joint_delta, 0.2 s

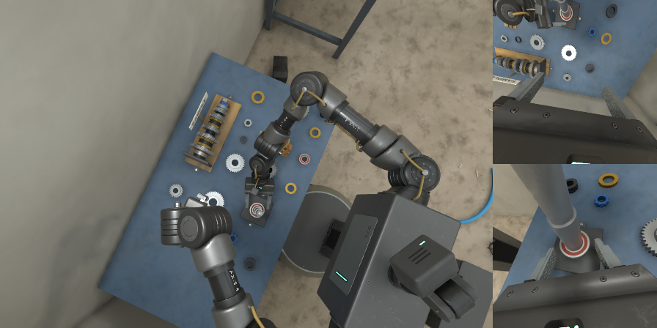R joints 87 24 -126 105 -12 15 -121, 413 -3 49, -26 72 -64, 94 34 0, 72. L joints 135 0 -127 70 -74 54 153, 571 97 404, 0 0 -100, 0 100 0, 110. Torso joints 712. Camera 467 -16 1231, 5 -10 -99, -91 -41 0

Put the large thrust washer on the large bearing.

R518563499531491505495500 L500500500501500500500500
